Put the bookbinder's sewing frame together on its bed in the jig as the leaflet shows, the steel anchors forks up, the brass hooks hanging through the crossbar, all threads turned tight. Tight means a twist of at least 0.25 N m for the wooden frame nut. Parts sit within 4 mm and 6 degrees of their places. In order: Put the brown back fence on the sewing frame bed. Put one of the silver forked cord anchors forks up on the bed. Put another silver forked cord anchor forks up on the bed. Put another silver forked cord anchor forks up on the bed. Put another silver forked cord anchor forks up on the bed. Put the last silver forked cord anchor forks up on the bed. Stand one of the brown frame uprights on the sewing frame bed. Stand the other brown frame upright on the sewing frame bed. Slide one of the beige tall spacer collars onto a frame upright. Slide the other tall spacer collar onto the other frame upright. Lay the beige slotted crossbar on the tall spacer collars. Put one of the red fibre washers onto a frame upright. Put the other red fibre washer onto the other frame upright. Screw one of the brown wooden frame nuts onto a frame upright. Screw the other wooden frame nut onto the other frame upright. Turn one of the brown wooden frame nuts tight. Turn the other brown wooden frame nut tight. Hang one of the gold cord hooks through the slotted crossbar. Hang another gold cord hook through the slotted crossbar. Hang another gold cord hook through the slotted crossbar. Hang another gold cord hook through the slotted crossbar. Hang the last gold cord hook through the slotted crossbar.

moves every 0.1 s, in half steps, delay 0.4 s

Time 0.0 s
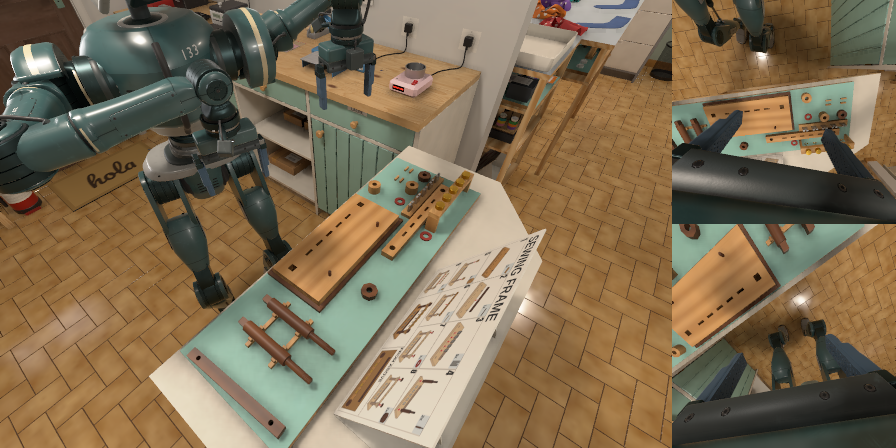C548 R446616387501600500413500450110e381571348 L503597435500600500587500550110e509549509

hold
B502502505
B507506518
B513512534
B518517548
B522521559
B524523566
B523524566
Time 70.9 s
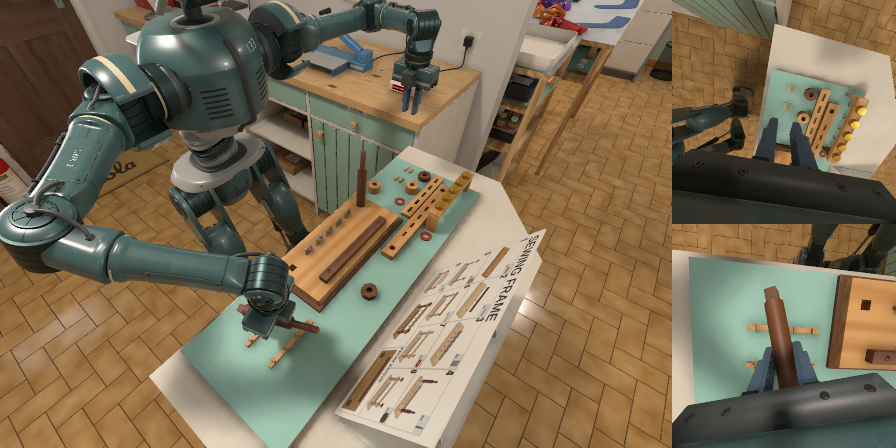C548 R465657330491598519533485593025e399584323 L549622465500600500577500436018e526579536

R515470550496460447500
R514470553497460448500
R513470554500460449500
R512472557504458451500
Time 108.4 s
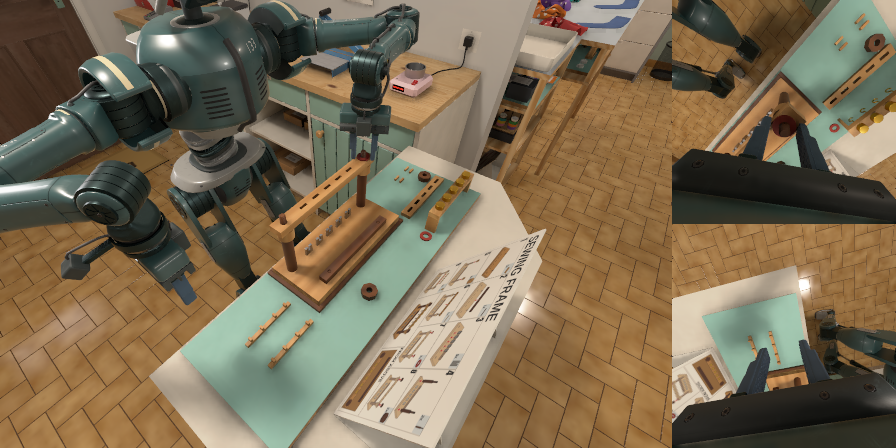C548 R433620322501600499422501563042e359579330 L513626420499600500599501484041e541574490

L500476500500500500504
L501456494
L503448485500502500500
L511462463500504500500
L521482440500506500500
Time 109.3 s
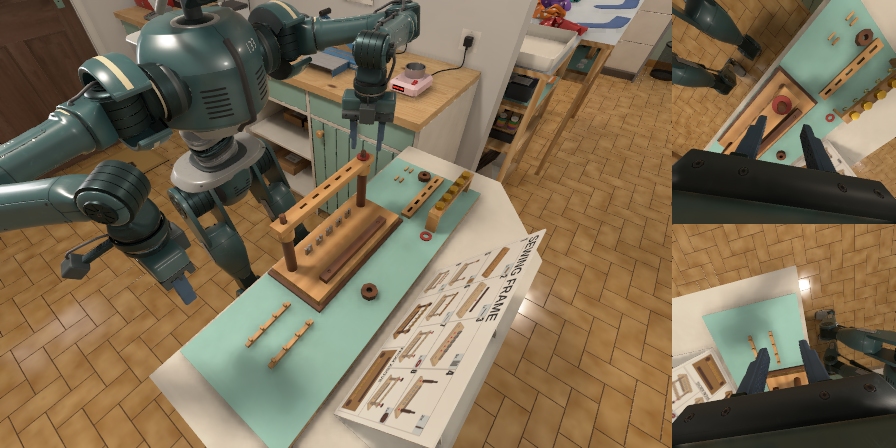C548 R433620322501600499422501563042e359579330 L515616414499600500598501482047e541570486

L558566464499510498500e497530477
L558578486499510498500
L558584499499508498500
L558584505499508498500
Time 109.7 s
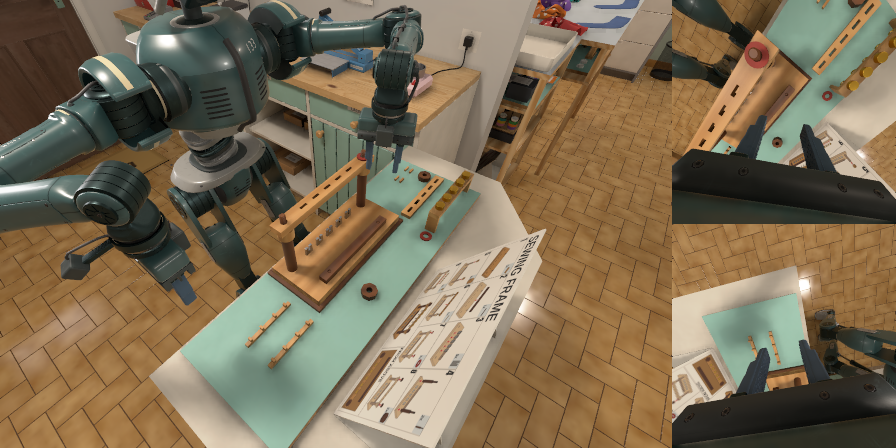C548 R433620322501600499422501563042e359579330 L523620396498600501597502475047e539571471

L559586506499508498500
L559586506499508498500
L558584505499510498500
L555582505499510498500e494534492
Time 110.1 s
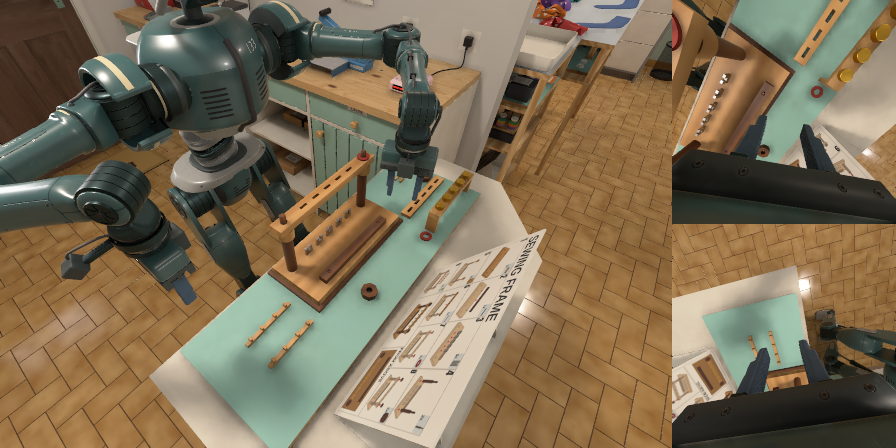C548 R433620322501600499422501563042e359579330 L536637393499600501595501468047e538578468

L548578505499506498500e493530488
L537568504499504498500
L521554501500504500500
L508536501
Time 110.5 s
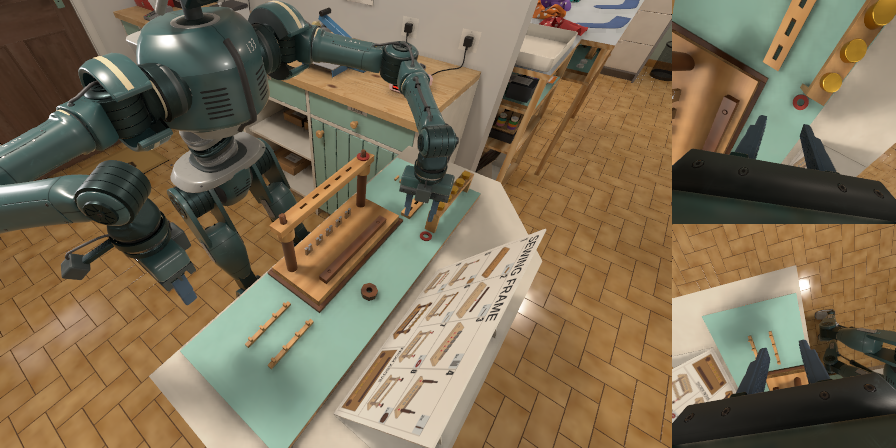C548 R433620322501600499422501563042e359579330 L549656394499600500592501462047e538588468

L502518499
L500504500
hold
hold
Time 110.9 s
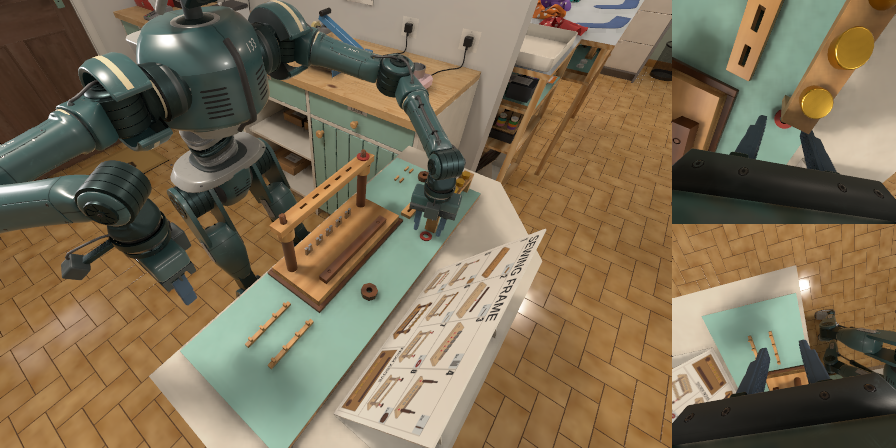C548 R433620322501600499422501563042e359579330 L556670395499600500591501458047e536595465

L500508500
L500514500497498500500
L500518500
L503516500
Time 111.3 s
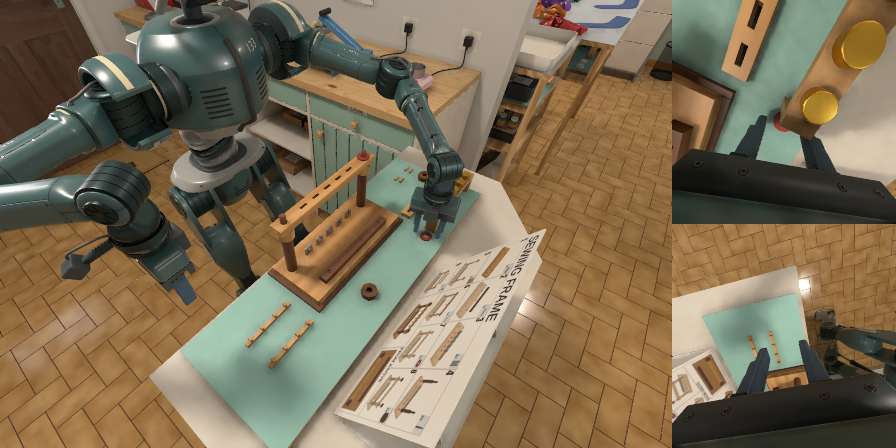C548 R433620322501600499422501563042e359579330 L556671395500600500591500458047e536596464

L502510499
hold
hold
L500502500500500500460
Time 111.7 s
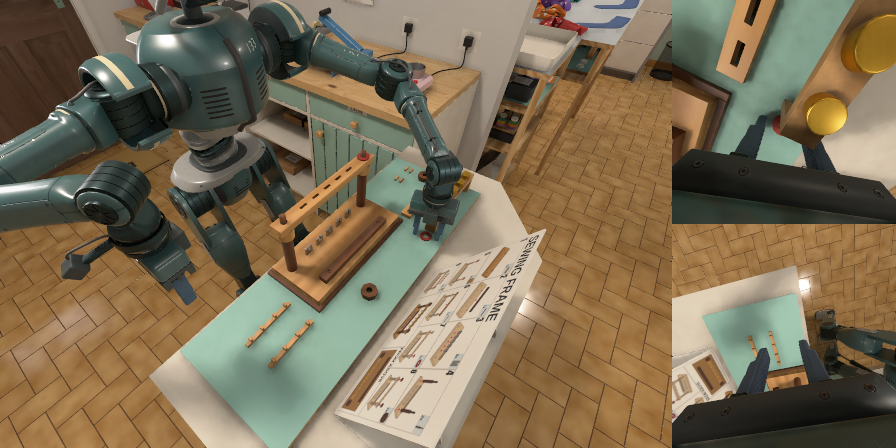C548 R433620322501600499422501563042e359579330 L556674395500600499591500459047e535597465

L500502500500500500460
L500502500500500500460
L500502500500500500465
hold
hold
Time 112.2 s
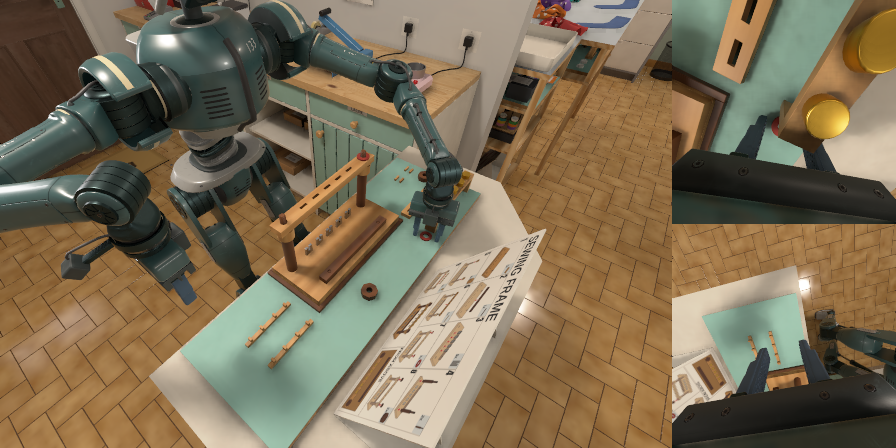C548 R433620322501600499422501563042e359579330 L556675395500600499591500459043e535598464

L500498500
L500486500
L497470500500502500500
L482456494500508500500
L463444486500514500500
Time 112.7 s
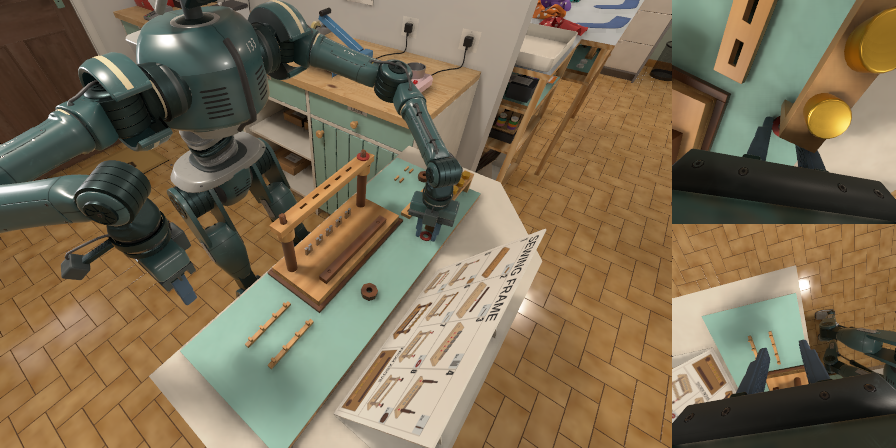C548 R433620322501600499422501563042e359579330 L556675395499600499591500459030e535598464

L442440480500520500500e506464498
L426438475500526500500
L420438474501530502500
L419438473501530502500
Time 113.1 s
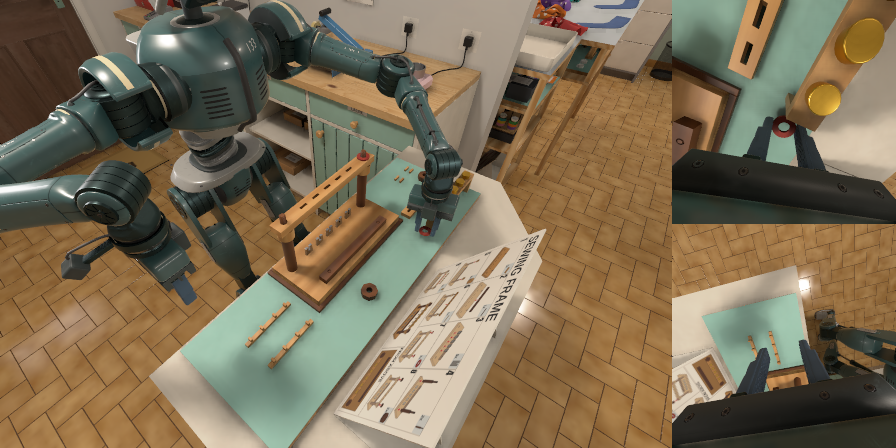C548 R433620322501600499422501563042e359579330 L553667394500600499589500455030e536595466

L419440473500528500500
L419440473500528500500
L419440473501530502500
L419440473501530502500e484466461
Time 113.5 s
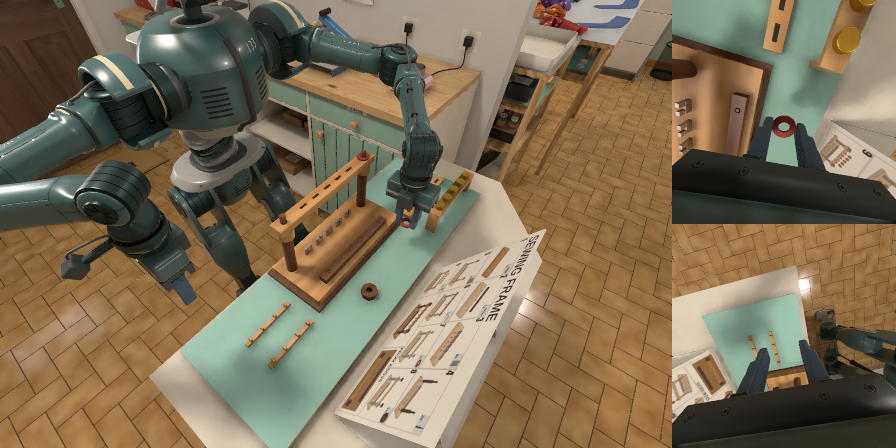C548 R433620322501600499422501563042e359579330 L537653388500600499579500438030e537588464

L420440474500528500500e480462459
L419438473500528500500
L420440474500530500500
L416440472500530500500
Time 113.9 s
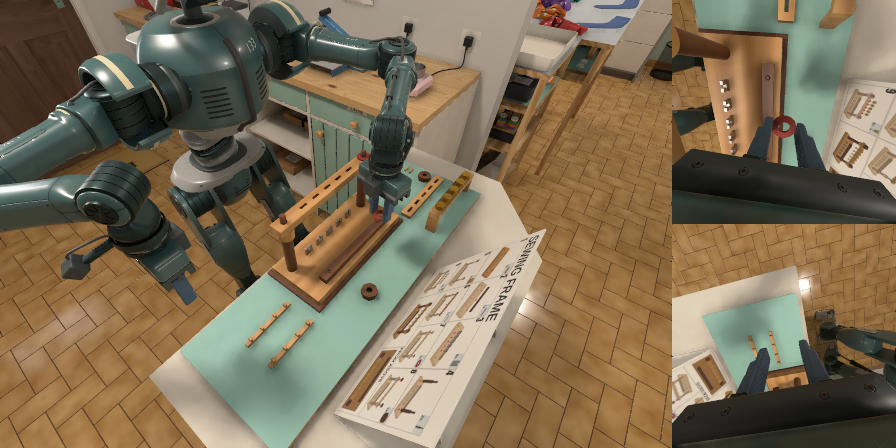C548 R433620322501600499422501563042e359579330 L519640383499600499563500422030e535582458

L415448471500528500500
L412458471500530500500
L408468469500530500500
L405478468500528500500e446480449
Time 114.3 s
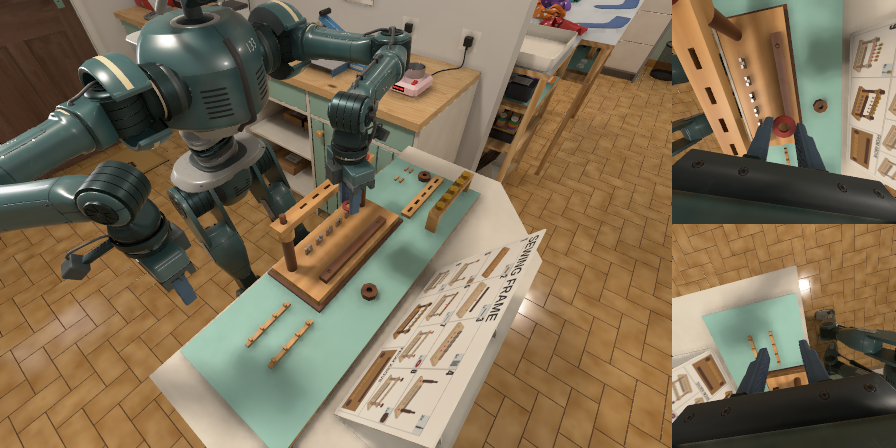C548 R433620322501600499422501563042e359579330 L501626377500600499543499410030e530575449

L418490471500524500500
L437502479500518500500
L462514487500512503500
L485524494
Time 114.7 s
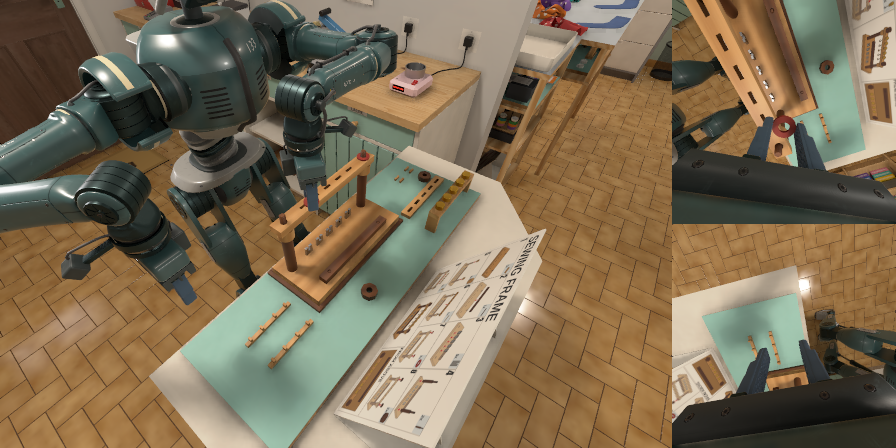C548 R433620322501600499422501563042e359579330 L480617370500600500522500402030e520570437

L496518498
hold
hold
hold
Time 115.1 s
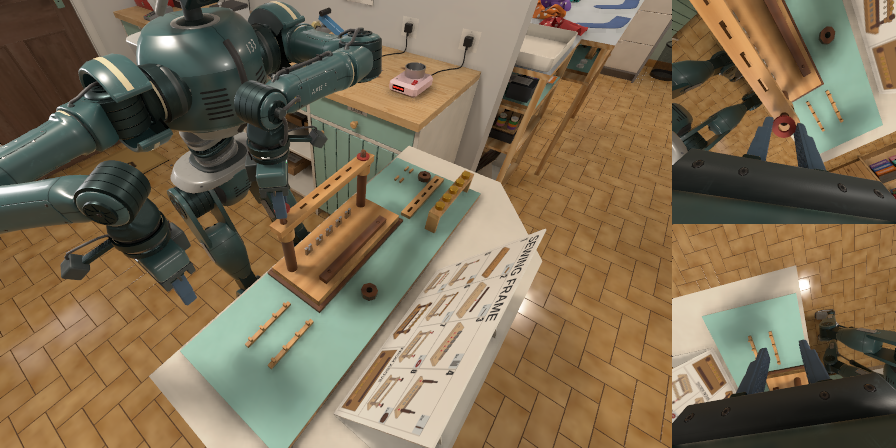C548 R433620322501600499422501563042e359579330 L468619366499600500510500400030e511569429

L503506500499500498500
L501512502
L500516500
L500516500
L500516500
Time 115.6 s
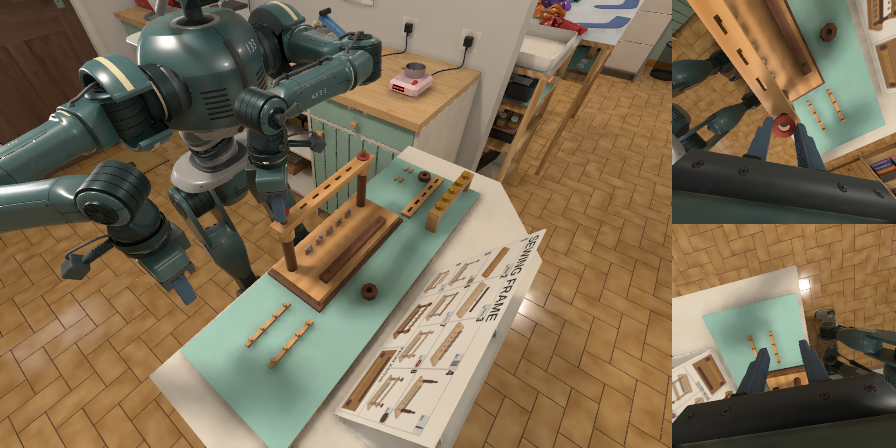C548 R433620322501600499422501563042e359579330 L468620366499600500510500400030e511570429

L500518500
L500516500
L500512500
L500506500
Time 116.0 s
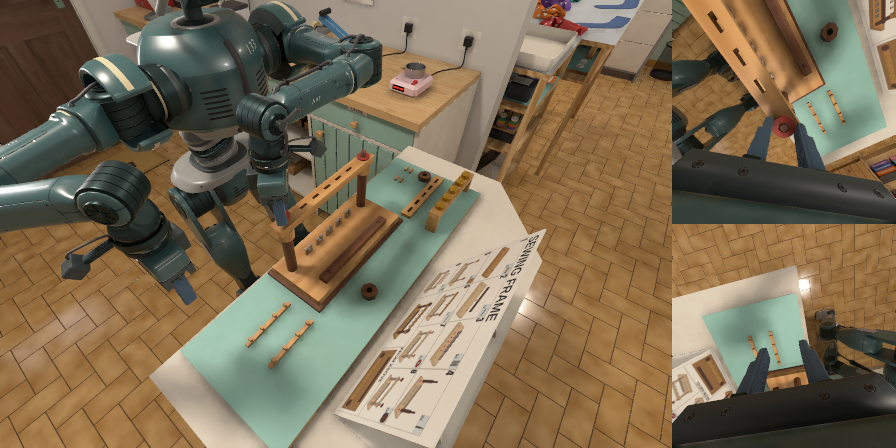C548 R433620322501600499422501563042e359579330 L468623366500600499510499400030e511572429

hold
hold
L500502500500500500513
hold
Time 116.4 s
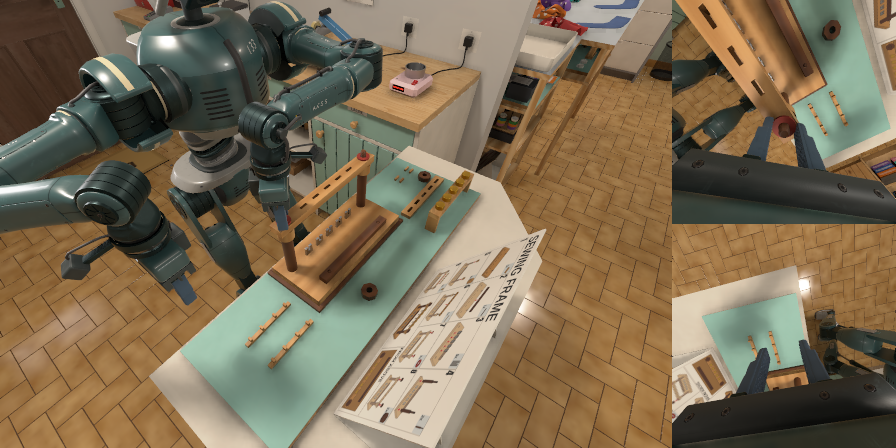C548 R433620322501600499422501563042e359579330 L468626366500600499510499400030e512574429

hold
hold
L500496500
L500484500
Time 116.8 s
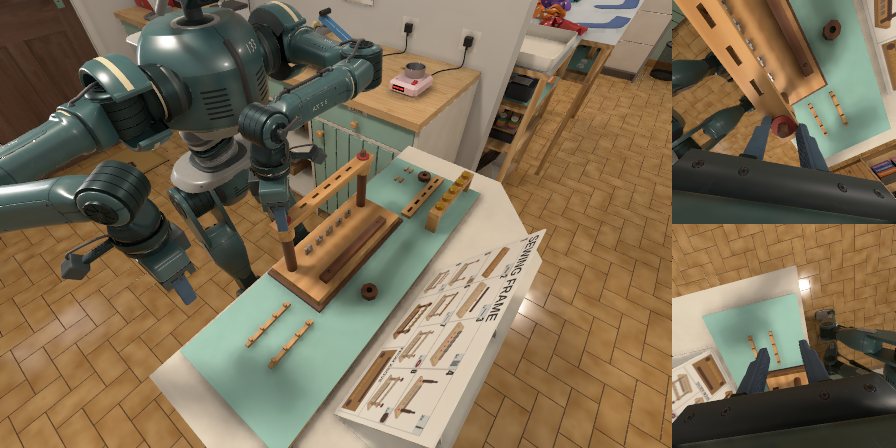C548 R433620322501600499422501563042e359579330 L468626366499600499510499400040e512574429

R504502502500496500511 L504466502
R514508504500490500500 L506450508500498500500
R532516511500482500500 L518452522500494500500e519470521
R552526520500470500500 L535472544500490500500e541476541
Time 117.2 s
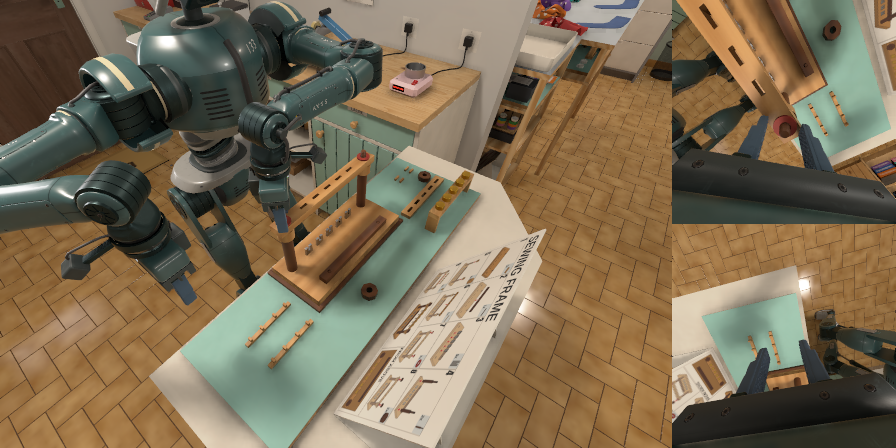C548 R433620322501600500422501563042e359580330 L468626366500600499510499400043e512574429

R568534524500458500500 L553490563500486500500e558494556
R581538527500452500500 L563500575500484500500e564502569
R585540529499450498500 L566504578500482500500
R585542532499448498500 L566504583503480500500
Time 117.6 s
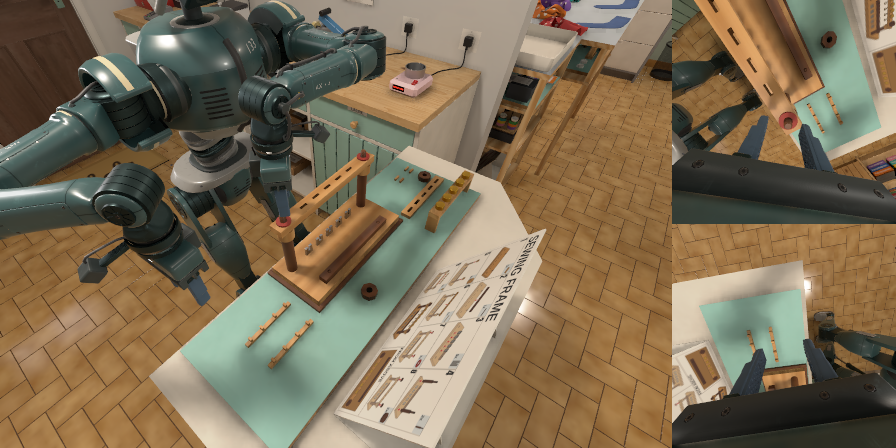C548 R438622324501600500416501555053e362580329 L471616370500600499513499401043e513569431

R585542529500448500500 L566504583503480500500
R585542529500448500500 L564506579500482500500
R583542530499448498500 L564506579500482500500
R583540530500450497500 L565506581503482500500e532504600
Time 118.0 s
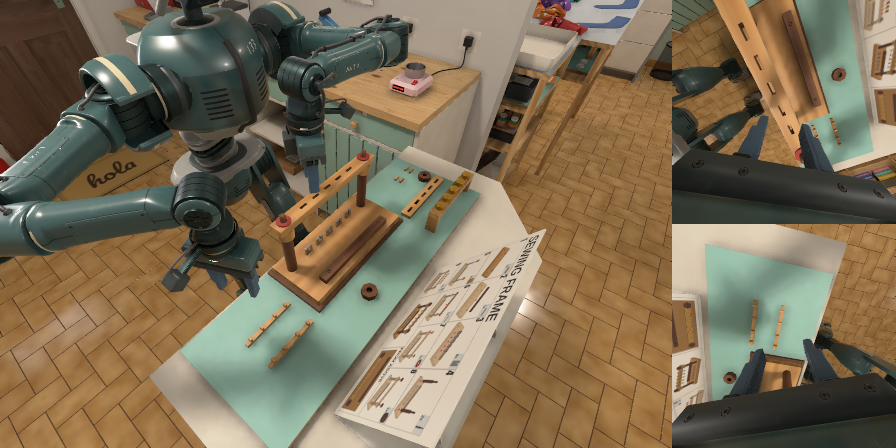C548 R456631330501600499402501520053e378582324 L485616386500600498526499403043e527568446

R583542530502450499500 L565506581503482500500
R585542529500450500500 L565506581501482502500
R586542531499448498500 L565506581501482502500
R585540529499448498500 L565504581502482499500
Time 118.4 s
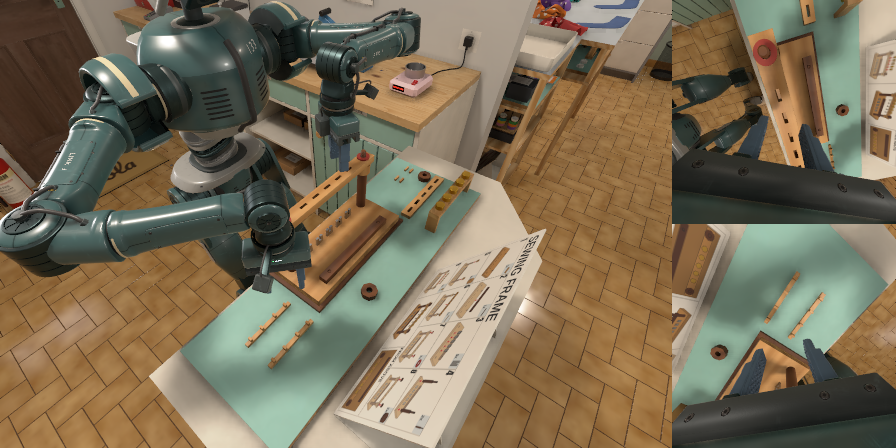C548 R475640337501600500402501480053e398587323 L500617405500600499539499408043e537571467

R584542528500448500500 L564504582502482499500
R585540529499450498500 L562506581500482500500
R579542528499452498500 L565506581500482500500e477506596
R567542523499460498500 L565506581503482500500e473506591
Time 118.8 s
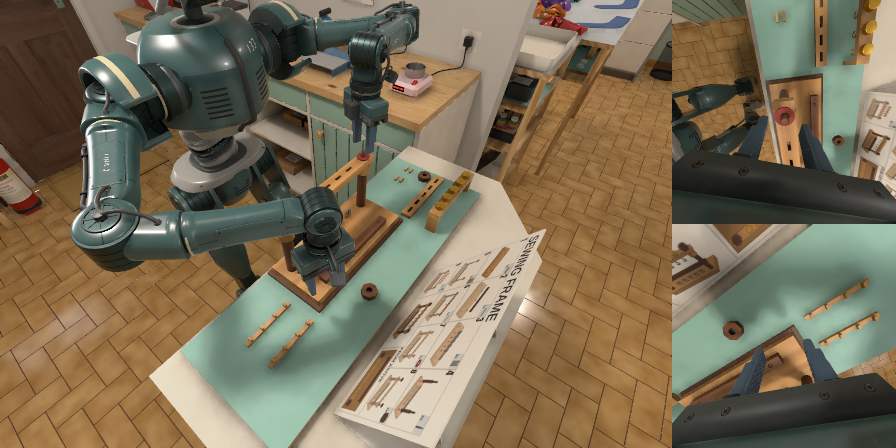C548 R494650344501600500418501443053e417591328 L515619423500600499552499414043e541573490

R545540515500472497500 L565506581503480500500e468506582
R522534505502486499500 L564506579500482500500
R506524501 L559504576500484500500
L555504571502484499500
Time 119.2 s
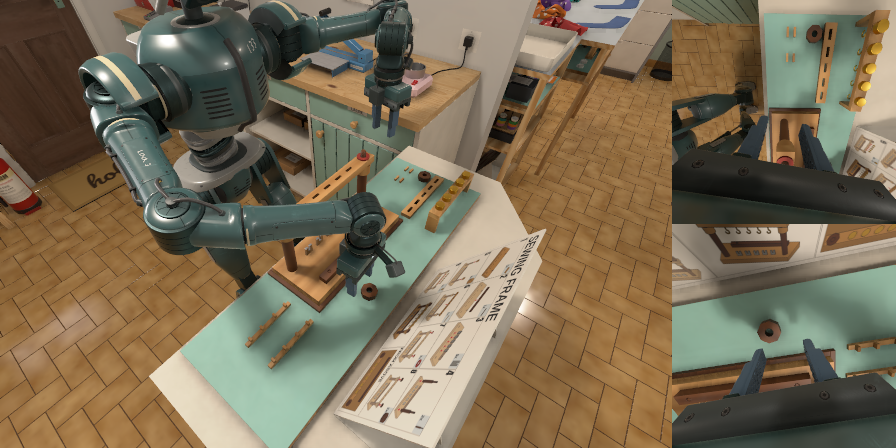C548 R512659351500600500444500417053e436595338 L529620441500600499563499423043e538575513

R499502498 L545504556502486499500
L529502536500490500500
L515502519
L506500508
